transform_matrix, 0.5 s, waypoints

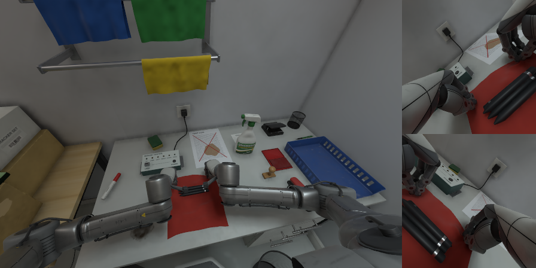R 510 -140 748, 3 0 -100, 99 14 3, 0, tips 19 51 131, 25 60 135, 6 58 134, -11 56 132. L 507 43 749, 4 0 -100, -99 13 -4, 0, tips 18 -48 134, 26 -54 136, 8 -50 135, -11 -51 132. Base. Head -11 43. Camera 136 -17 1412, 72 -15 -68, -20 -98 0
right matrix: -0.143 0.989 0.030 0.510 0.990 0.143 0.000 -0.140 -0.005 0.029 -1.000 0.748; gripper: 0.000; thumb: 0.019 0.051 0.131; index: 0.025 0.060 0.135; middle: 0.006 0.058 0.134; ring: -0.011 0.056 0.132
left matrix: -0.135 -0.990 0.038 0.507 -0.991 0.135 -0.003 0.043 -0.003 -0.038 -0.999 0.749; gripper: 0.000; thumb: 0.018 -0.048 0.134; index: 0.026 -0.054 0.136; middle: 0.008 -0.050 0.135; ring: -0.011 -0.051 0.132
base: 0.000 0.000 0.000
head: -0.200 0.749

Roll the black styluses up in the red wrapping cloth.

right matrix: -0.144 0.989 0.031 0.507 0.990 0.144 -0.001 -0.140 -0.005 0.030 -1.000 0.764; thumb: 0.020 0.069 0.122; index: 0.022 0.045 0.129; middle: 0.006 0.052 0.131; ring: -0.011 0.055 0.132
left matrix: -0.134 -0.990 0.039 0.505 -0.991 0.134 -0.002 0.043 -0.004 -0.039 -0.999 0.765; thumb: 0.018 -0.046 0.134; index: 0.025 -0.055 0.135; middle: 0.007 -0.054 0.135; ring: -0.011 -0.055 0.132
